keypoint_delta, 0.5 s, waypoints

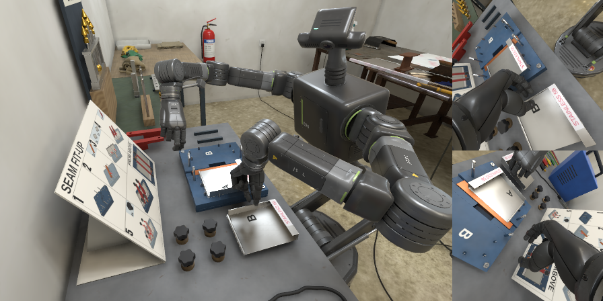R -161 428 707, -21 97 10, 35 17 -92, 40, tips 15 19 124, 23 74 125, 6 74 125, -10 41 66, -21 39 59. L 85 496 514, 11 95 -31, 30 -33 -90, 13, tips 15 -33 124, 24 -61 125, 6 -61 125, -10 -40 65, -21 -39 59. Base. Camera 1353, 1 55 84, 100 -2 0

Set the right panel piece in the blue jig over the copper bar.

R362518635465497453465484461t500500500i500500500m499501500r500500500l500500500 L500500500501498497499501505t500501500i500500500m500499500r500500500l500500500 B500500500
